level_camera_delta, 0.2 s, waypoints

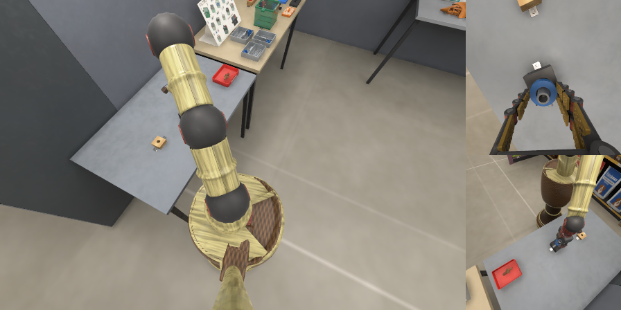R -269 825 748, 0 100 0, -69 0 72, 57. Camera 935, 0 89 46, 100 0 0

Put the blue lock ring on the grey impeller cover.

R499502499500525501509
